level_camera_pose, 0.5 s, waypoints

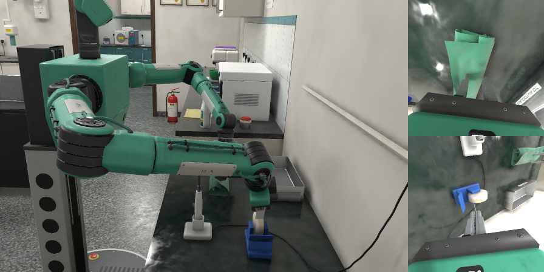R 167 479 828, 20 84 50, -2 -51 86, 1. L 104 615 1367, -2 96 -29, 100 1 -4, 30. Base. Camera 1421, 1 32 95, 100 -3 0
R542620457520584550498449586001 L526654592498596471600501496030 B500500500

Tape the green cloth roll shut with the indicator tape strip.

R532622490510592539470465589000
